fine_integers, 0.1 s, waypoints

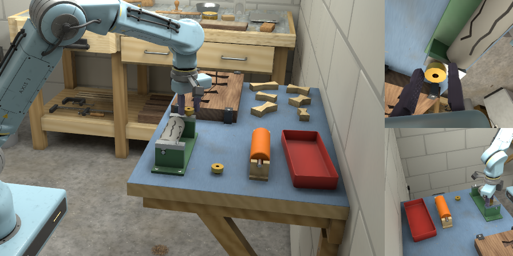R 500 278 92, -1 1 -100, -72 -70 0, 38. Camera 683 -867 571, -12 90 -42, 99 15 3
50045,27835,9178,-28882,12223,173,3804

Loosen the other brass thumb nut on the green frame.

49637,29190,9178,-21455,22938,108,3804
